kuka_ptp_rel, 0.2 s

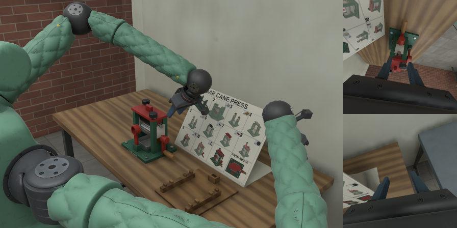R joints 94 86 -84 114 -113 76 51, 717 -620 205, 54 -20 -82, -35 -94 0, 58. L joints 126 -4 -116 91 -67 100 -25, 683 -155 240, 14 60 -79, -97 25 1, 42. Torso joints 564. Base. Camera -270 -845 784, 73 54 -42, 60 -80 0

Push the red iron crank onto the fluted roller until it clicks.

R: PTP_REL {A1 0.02, A2 -0.04, A3 0.01, A4 -0.03, A5 0.01, A6 0.05, A7 0.00}
L: PTP_REL {A1 0.08, A2 -0.03, A3 -0.03, A4 -0.17, A5 0.07, A6 0.03, A7 -0.19}
